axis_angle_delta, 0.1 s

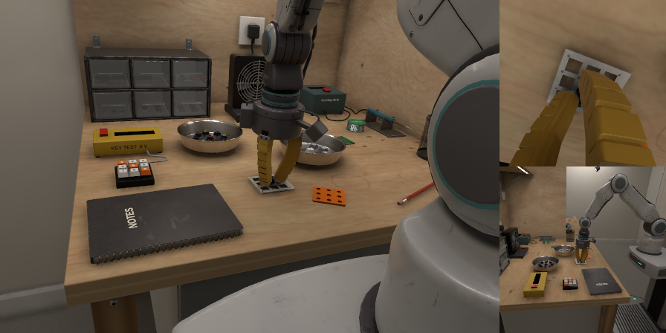R 495 -40 15, 4 0 -100, 63 -78 3, 10. Camera -53 231 316, 84 -35 -42, -35 -93 7

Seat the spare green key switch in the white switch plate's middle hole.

position: 0.0 0.0 -0.1; rotation: 0.06 0.94 0.33 3.0; gripper: 0.8
